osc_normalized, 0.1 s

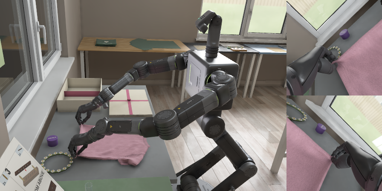R 687 -136 42, 25 4 -97, 95 16 25, 0, tips 17 48 121, 20 60 126, 4 55 124, -12 52 122, -27 54 109. L 687 152 44, 20 -6 -98, -95 23 -21, 0, tips 15 -43 122, 20 -59 125, 4 -58 125, -13 -53 122, -27 -54 109. Base. Camera 555 1173 812, -16 -90 -41, -99 15 5

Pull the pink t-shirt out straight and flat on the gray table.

[0.003, 0.003, 0.006, 0.014, -0.071, 0.001, 0.99, 0.000, 0.000, 0.000, 0.000, 0.000, 0.000, 0.000, 0.000, 0.000, 0.000, 0.000, 0.000, 0.000, 0.000, 0.000, 0.000, 0.008, 0.004, -0.015, -0.068, -0.022, 1.00, 0.000, 0.000, 0.000, 0.000, 0.000, 0.000, 0.000, 0.000, 0.000, 0.000, 0.000, 0.000, 0.000, 0.000, 0.000, 0.000, 0.000, 0.000]
